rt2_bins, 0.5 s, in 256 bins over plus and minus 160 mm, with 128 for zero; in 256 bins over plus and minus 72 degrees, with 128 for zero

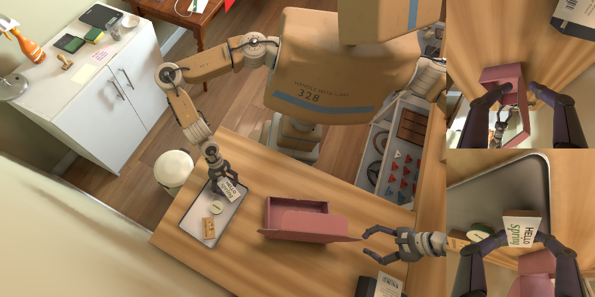R 412 -285 794, 33 38 -86, -76 65 0, 45, tips 0 -31 146, 0 31 146. L 531 191 919, 4 -47 -88, 100 -1 5, 27, tips 0 22 146, 0 -22 146. Base. Camera 671 -244 1723, -42 -10 -90, -21 98 -1

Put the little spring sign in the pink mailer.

0 128 128 148 128 128 128 195 128 128 128 128 128 128 128 128 128 128 128 128 199 128 128 128 128 128 128 128 128 128
